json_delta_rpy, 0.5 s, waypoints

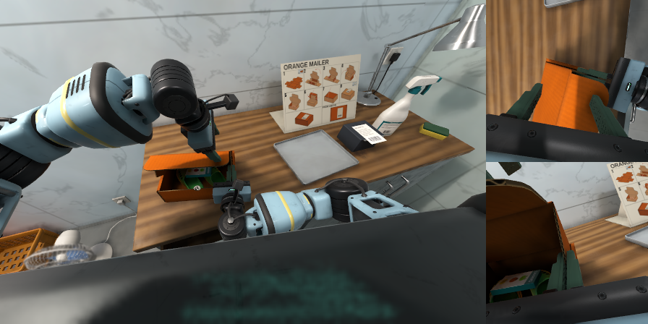R 452 -18 125, 99 -7 -10, -7 -100 -1, 3. L 451 20 248, 30 -23 -93, -95 1 -31, 77. Base. Head -8 50. Camera 106 -10 573, 64 -9 -77, -14 -99 0

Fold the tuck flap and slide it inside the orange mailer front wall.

{"right": {"position": {"x": 0.6, "y": 0.5, "z": 1.2}, "rotation": {"roll": -0.3, "pitch": 0.5, "yaw": 0.0}, "grip": 0.00}, "left": {"position": {"x": 3.7, "y": -3.6, "z": -44.5}, "rotation": {"roll": -0.2, "pitch": 0.0, "yaw": -0.1}, "grip": 0.71}, "base": {"forward": 0.1, "left": 0.0, "turn_left": 0.0}}
